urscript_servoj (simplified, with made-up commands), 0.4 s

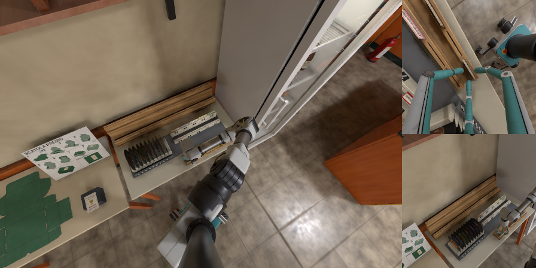R joints 20 65 -70 129 40 -74 -34, 310 -270 68, 0 0 -100, -18 98 0, 32, tips 0 -22 199, 19 11 200, -20 11 199. Torso joints 530. Base. Head -49 64. Camera 14 -57 1270, 29 -32 -90, -75 -66 0
servoj([0.3510, 1.1351, -1.2178, 2.2585, 0.6971, -1.2983, -0.5893])
rq_move(208)
set_thumb([0.000, -0.022, 0.199])
set_index([0.019, 0.011, 0.200])
set_middle([-0.020, 0.011, 0.199])
set_torso([0.530])
set_base([0.000, 0.000, 0.0000])
set_head([-0.8500, 1.1208])

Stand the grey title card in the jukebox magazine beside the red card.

servoj([0.3457, 1.1271, -1.2216, 2.2424, 0.6901, -1.2882, -0.5934])
rq_move(219)
set_thumb([0.000, -0.017, 0.199])
set_index([0.014, 0.008, 0.200])
set_middle([-0.016, 0.009, 0.199])
set_head([-0.8478, 1.1205])
